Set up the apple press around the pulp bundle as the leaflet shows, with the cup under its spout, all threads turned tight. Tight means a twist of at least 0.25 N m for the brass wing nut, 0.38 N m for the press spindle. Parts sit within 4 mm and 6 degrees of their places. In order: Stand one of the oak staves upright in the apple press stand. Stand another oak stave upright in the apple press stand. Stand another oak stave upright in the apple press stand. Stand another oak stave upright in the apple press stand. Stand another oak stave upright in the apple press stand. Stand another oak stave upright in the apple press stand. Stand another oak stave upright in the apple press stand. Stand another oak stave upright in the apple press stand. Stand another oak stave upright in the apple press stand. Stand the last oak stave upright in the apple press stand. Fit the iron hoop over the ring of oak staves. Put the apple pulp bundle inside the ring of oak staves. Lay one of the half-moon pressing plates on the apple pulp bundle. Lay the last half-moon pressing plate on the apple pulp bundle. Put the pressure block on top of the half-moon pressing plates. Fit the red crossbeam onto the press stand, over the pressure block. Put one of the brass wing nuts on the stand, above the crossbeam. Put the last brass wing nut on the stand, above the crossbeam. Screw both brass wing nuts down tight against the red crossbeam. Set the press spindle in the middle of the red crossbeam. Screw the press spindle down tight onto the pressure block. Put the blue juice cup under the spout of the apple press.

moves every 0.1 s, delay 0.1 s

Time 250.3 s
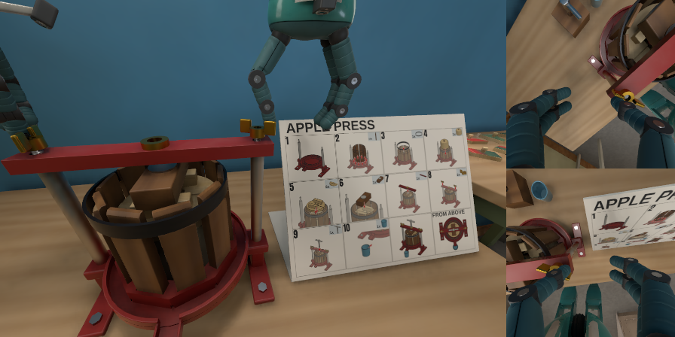C528 R514514313500600500600500509055t500463645i512536647m488536646e583446284 L424513310500600499579500438056t500537645i512464646m488464647e374461257 E500528

R484501490499488500500t500499500 L518500495501489500500t500501500
R480501497499489500500t500497501 L516501488500489500500t500503501
R480500505500489500500t500496501 L511501482500488500500t500505501
R482500512500489500500t500495501 L504501478500489500500t500506501e493493490
R487500518500489500500t500494501 L496500477500489499500t500506501
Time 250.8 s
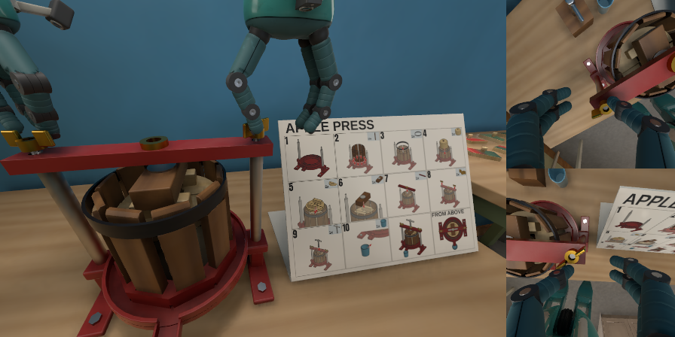C528 R507514310500600499595500530052t500467645i512536647m488536646e577447286 L431513307499600500590500457052t500534645i512464646m488464647e375461260 E500528

R494500522501489500500 L489500480499489499500t500505500
R502500521501489500500t500496501 L483501486499489500500
R509501519500490500500t500499500 L481501493500489500500
R514501513500490500500t500501500 L482500501500489500500t500498500
R517501506501489500500t500504499 L484500508499489500500t500496500
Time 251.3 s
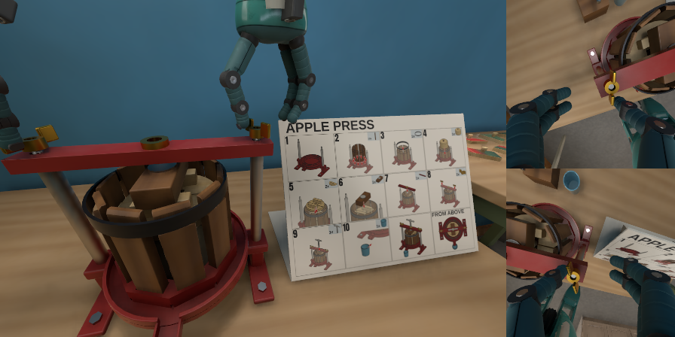C528 R505514321500600499587500549061t500458646i512536647m488536646e572450288 L425513299500600500597500477061t500542646i512464646m488464647e369457250 E500528

R516500498501489500500t500506499 L490500513500489500500t500494500
R514501489499489499500t500508499 L498500516500489501500t500493499
R511501480498488498500t500508499 L507500518501488501500t500494499
R502501480499488500500 L515500512501489500500
R491501483500488500500t500499501e498496500 L518500505501489500500
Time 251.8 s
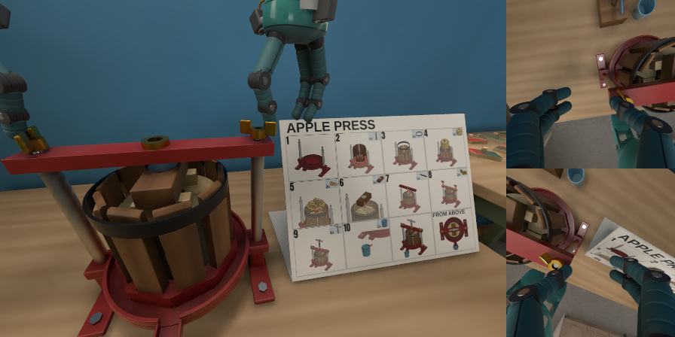C528 R512514319500600500576500565053t500466645i512536647m488536646e579450286 L422513304500600499600500498054t500535645i512464646m488464647e370458252 E500528

R483501488500488500500t500497501 L519501498500488500500t500503501
R479501495499488500500t500495501 L518501490500488500500t500505501
R478500502499489500500t500494501 L516500483500489500500t500506501
R480500509500489500500t500494501 L509500479500490500500t500507501
R484499515501489500500t500495500 L501500477500490500500
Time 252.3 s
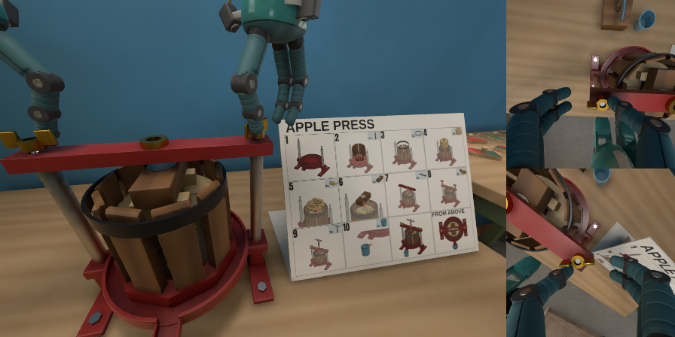C528 R504514315500600499560501580053t500465645i512536647m488536646e573449287 L430513302500600500598500520053t500534645i512464646m488464647e373459256 E500528

R490499519501490500500t500497500 L493501479499489500500t500503501
R498500521500490500500 L487500484499489500500
R507501518500489500500t500502500 L484500492500489500500t500498500
R512500513501489500500t500504500 L483501499500489500500t500496499
R516500506501490500500t500506500 L485500506500489500500t500494499
